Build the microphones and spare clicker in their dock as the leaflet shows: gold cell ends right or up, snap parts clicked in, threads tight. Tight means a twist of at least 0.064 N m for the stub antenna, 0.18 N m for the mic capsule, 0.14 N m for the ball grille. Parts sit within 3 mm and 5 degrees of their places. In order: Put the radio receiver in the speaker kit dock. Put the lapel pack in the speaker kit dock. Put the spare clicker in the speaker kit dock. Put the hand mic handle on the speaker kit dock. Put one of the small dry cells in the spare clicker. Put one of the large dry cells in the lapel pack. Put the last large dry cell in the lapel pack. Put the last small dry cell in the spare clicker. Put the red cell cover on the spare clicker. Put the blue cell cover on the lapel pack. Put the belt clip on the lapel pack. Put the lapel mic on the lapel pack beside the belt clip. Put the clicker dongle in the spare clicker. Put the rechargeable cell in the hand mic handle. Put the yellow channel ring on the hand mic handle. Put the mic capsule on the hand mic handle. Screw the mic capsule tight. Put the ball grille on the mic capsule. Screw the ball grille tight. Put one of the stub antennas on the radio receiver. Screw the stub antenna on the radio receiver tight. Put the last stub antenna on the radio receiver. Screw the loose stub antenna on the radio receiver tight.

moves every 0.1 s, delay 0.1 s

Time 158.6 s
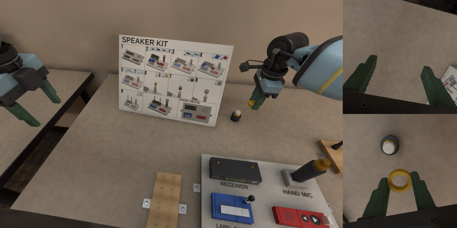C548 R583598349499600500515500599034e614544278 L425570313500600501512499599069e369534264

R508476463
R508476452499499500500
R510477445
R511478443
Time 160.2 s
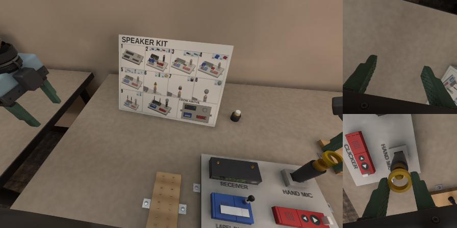C548 R595580286500600499512501599034e647539232 L425570313500600501512499599069e368534264

hold
hold
R499503500
R499505500
R499505500
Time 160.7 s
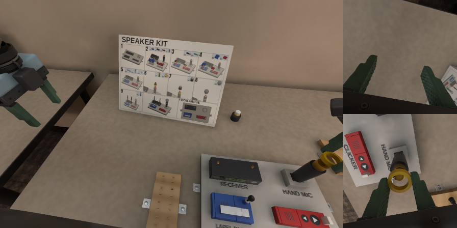C548 R595581286500600499512501599034e647539232 L425570313500600501512499599069e368534264

R500505500
R500505500
R500505500
R500504500
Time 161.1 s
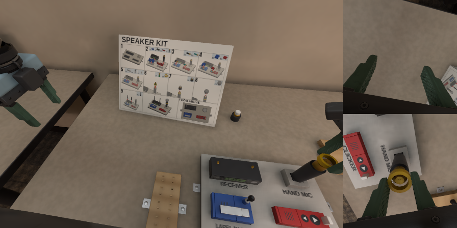C548 R595583286499600499512501599034e647540232 L425570313500600501512499599069e368534264

R500504500
R500505500
R500505500
hold
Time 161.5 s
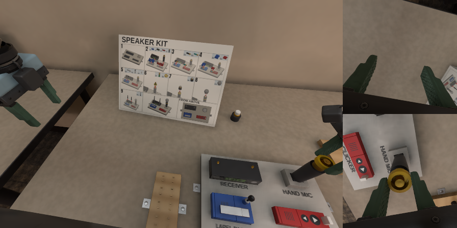C548 R595585286500600499512501599034e647541231 L425570313500600501512499599069e368534264

hold
hold
R500504500
R500509500
R500509500
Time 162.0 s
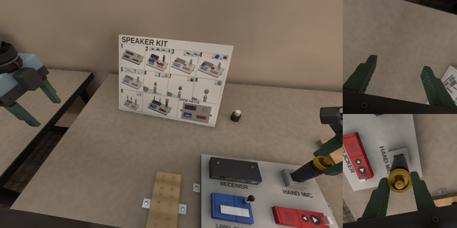C548 R595587286499600499512501599034e647541231 L425570313500600501512499599069e368534264

R500506500500500500515
hold
hold
R500500500
